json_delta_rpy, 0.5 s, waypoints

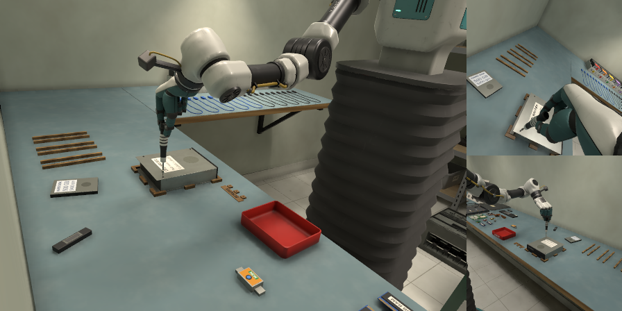R 577 -280 965, 6 -8 -100, -20 -98 7, 4, tips 15 34 124, 16 62 125, 6 44 66, -9 40 59, -20 38 54. Base. Camera 978 338 1226, -66 -64 -40, -72 68 9

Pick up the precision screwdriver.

{"arm": {"position": {"x": 0.2, "y": 0.8, "z": -4.9}, "grip": 0.00, "thumb": {"thumb_x": 1.0, "thumb_y": 15.0, "thumb_z": -5.0}, "index": {"index_x": 2.0, "index_y": -15.0, "index_z": -5.0}, "middle": {"middle_x": 0.0, "middle_y": -1.0, "middle_z": 6.0}, "ring": {"ring_x": -1.0, "ring_y": 1.0, "ring_z": 5.0}, "little": {"little_x": -1.0, "little_y": 2.0, "little_z": 4.0}}, "base": {"forward": 0.0, "left": -0.2, "turn_left": 0.0}}
